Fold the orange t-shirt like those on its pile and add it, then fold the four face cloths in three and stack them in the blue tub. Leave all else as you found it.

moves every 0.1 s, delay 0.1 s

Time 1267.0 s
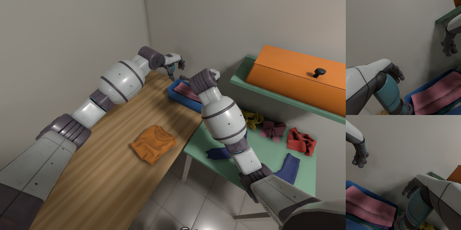C551 R548621399517593532555464575080t521508654i530608655m506609655e583643283 L505620429524593526448535422083t521494653i530390654m506390654e406603309 E493551

R489491482500494498500t500489500i500511500m500511500 L486489484503495499500t501511500i500489500m500489500
R489492482499494498500t500489500i500511500m500511500 L484490485503495500500t500511500i500490500m500489500
R489493483499495499500t500489499i500509500m500511500e504500497 L485490485503495500500t500510499i500491500m500489500
R489493483499495499500t501491498i500508498m500509499 L484491486503495501500t500507499i500493499m500492500
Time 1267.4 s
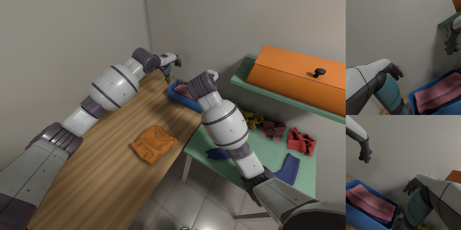C551 R544617391517593534548463579110t521493654i530624655m506623655e585644281 L499615423523592532454539420112t521508653i530376654m506376655e399606303 E493551

R490494484499495499500 L485493487502495501500t500504499
R491495485499496499500m500503500 L485494488502495500500
R492496488499496499500t500499500i500503499 L487495490502496500500
R493497490499497500500 L489496492501497500500
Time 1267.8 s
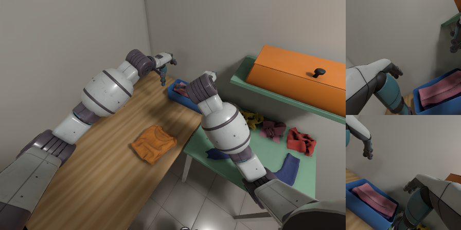C551 R540615385516593534542462583119t522486652i530627654m506630654e586644279 L492612417520591538460542419119t521514652i530370653m505370655e394609298 E493551

R494498491499497500500 L491497494501497500500e491500494
R495499492 L492498494e492500495
R496499494500498499500 L494499496501498501500e495501496
R498500497500499500500 L497499498e498501498
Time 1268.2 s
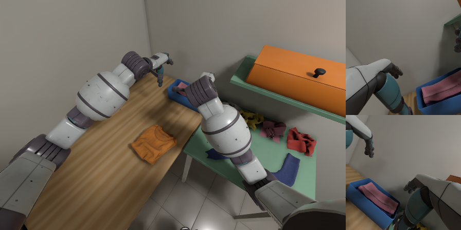C551 R537614381515593534538463584119t521486652i530629654m506631655e586645278 L488610415518590540463544418119t521514652i530370653m505370655e391610295 E493551

L500500499500500500500e500500499
hold
hold
E507499
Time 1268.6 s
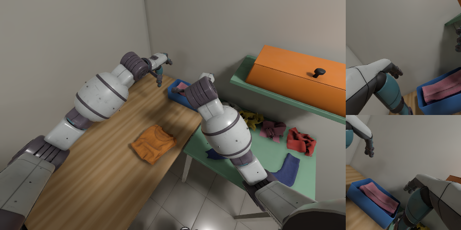C551 R537614380515593534538463585119t521486652i530629654m506631655e586645278 L488610414518590540463544418119t521514652i530370653m505370655e391610295 E493551

E526496
E554493
E586488
E616484
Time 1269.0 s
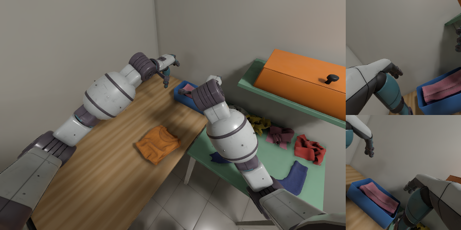C550 R555614374519593532548463579119t521486652i530629654m506631655e591645267 L511611414523590537453544423119t521514652i530370653m505370655e400610308 E500550

E640481
E655479
E660478
E655479
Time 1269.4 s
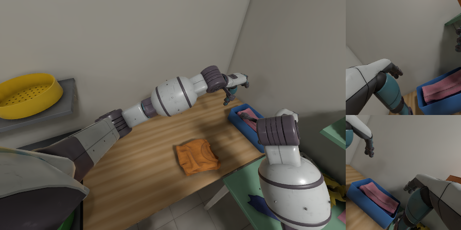C546 R624616320533593516584463539119t521486652i530629654m506631655e594646210 L609612377540590519419544462119t521514652i530370653m505370655e458612350 E534546

E640481
E616484
E586488
E551493
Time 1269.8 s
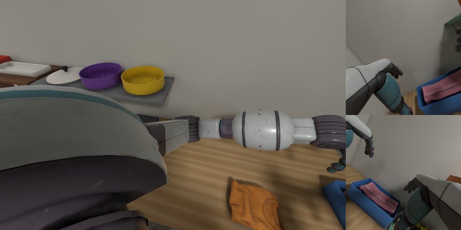C541 R651617236537593495592463487119t521486652i530629654m506631655e566648161 L671614293543590494411544513119t521514652i530370653m505370655e529613353 E567541

hold
hold
hold
hold
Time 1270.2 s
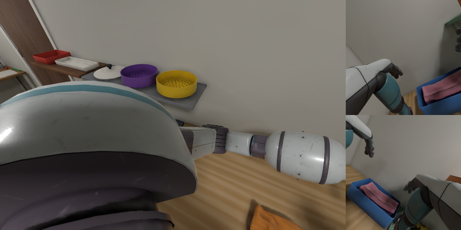C540 R651618217536593491589463475119t521486652i530629654m506631655e557648153 L677614270542590488413544524119t521514652i530370653m505370655e544613348 E574540

hold
hold
hold
hold
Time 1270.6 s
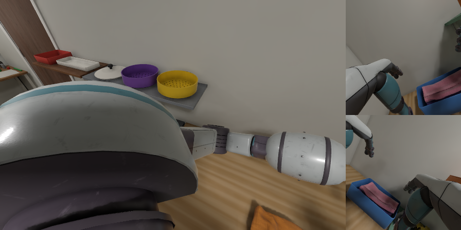C540 R651618217536593490589463475119t521486652i530629654m506631655e557648153 L677614270542590488413544524119t521514652i530370653m505370655e545613348 E574540

hold
hold
hold
hold
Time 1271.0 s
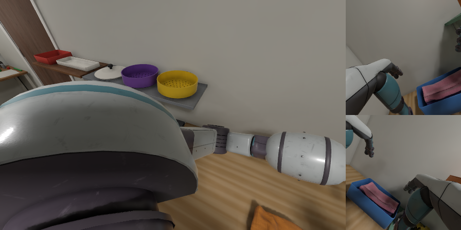C540 R651618217536593490589463475119t521486652i530629654m506631655e557648153 L677614270542590488413544524119t521514652i530370653m505370655e545613348 E574540

done
